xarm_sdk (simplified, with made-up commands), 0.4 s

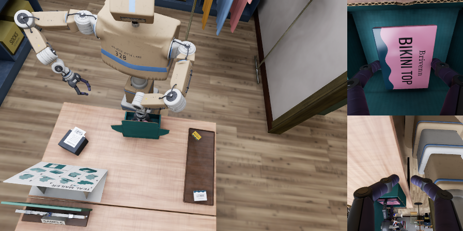R 242 -268 140, 0 50 -87, -100 0 0, 19, tips 0 -18 146, 0 17 147. L 330 130 79, 7 2 -100, -24 97 0, 84, tips 0 52 146, 0 -48 147. Base. Camera 797 316 1303, -44 0 -90, -26 96 13
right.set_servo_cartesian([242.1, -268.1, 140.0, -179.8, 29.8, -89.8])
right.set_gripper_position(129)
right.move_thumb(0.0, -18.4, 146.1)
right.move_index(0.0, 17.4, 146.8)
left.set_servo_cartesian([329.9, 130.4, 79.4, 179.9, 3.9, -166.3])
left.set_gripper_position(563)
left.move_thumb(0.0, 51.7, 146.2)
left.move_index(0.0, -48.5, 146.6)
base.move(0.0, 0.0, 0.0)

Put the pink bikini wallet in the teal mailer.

right.set_servo_cartesian([241.7, -268.3, 140.0, -179.8, 29.7, -89.8])
right.set_gripper_position(130)
right.move_thumb(0.0, -18.0, 145.3)
right.move_index(0.0, 17.8, 146.9)
left.set_servo_cartesian([330.6, 130.7, 31.9, 180.2, 4.1, -166.2])
left.set_gripper_position(465)
left.move_thumb(0.0, 39.2, 146.2)
left.move_index(0.0, -32.1, 145.5)
base.move(0.0, -0.1, 0.0)
